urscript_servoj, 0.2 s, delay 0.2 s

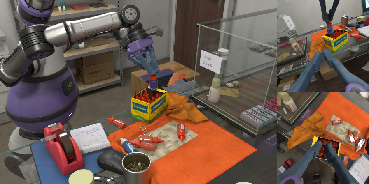R joints 129 25 -117 65 -81 82 57, 661 -266 170, 47 -21 -86, -40 -92 0, 8. L joints 93 22 -84 93 -130 26 43, 599 -98 114, 57 -80 -21, -81 -58 0, 2. Torso joints 114. Camera 806 -1128 564, -20 85 -48, 97 22 -1
servoj([2.2596, 0.4387, -2.0355, 1.1280, -1.4162, 1.4297, 0.9984]) # right
rq_move(235) # right
servoj([1.6196, 0.3783, -1.4653, 1.6294, -2.2608, 0.4514, 0.7547]) # left
rq_move(250) # left
set_torso([0.114])

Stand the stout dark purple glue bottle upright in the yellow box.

servoj([2.2329, 0.4634, -2.0489, 1.1965, -1.4392, 1.3934, 1.0487]) # right
rq_move(242) # right
rq_move(240) # left
